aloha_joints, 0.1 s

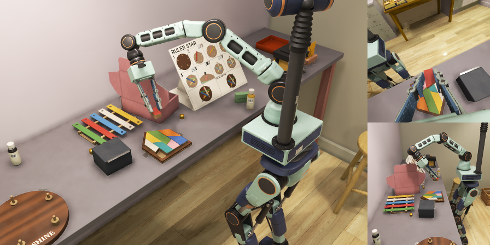R joints -21 51 24 58 14 99 53, 389 387 238, -64 16 -75, 23 97 1, 28. Torso joints 403. Base. Camera -663 1219 1124, 59 -56 -59, -70 -71 -2
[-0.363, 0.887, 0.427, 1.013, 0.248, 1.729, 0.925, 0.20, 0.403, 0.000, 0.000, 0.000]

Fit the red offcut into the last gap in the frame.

[-0.409, 0.943, 0.426, 1.049, 0.199, 1.671, 0.849, 0.00, 0.403, 0.000, 0.000, 0.000]
